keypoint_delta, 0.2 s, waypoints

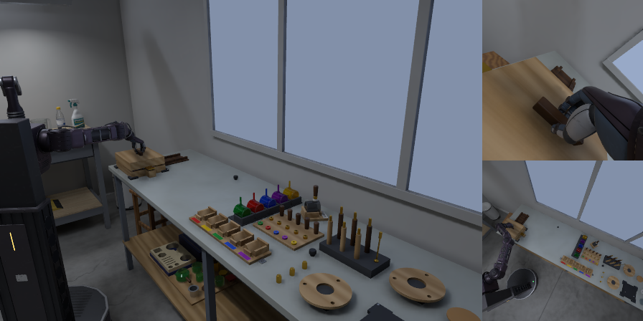R -662 617 2113, -1 100 1, 77 0 63, 12, tips 14 27 104, 20 51 105, 3 51 105, -10 51 101, -23 50 92. Base. Camera 732, -1 31 95, 100 2 0

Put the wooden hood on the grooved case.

R500504500510500507492500492t503538478i497479490m501491496r500496499l500499500 B500500500
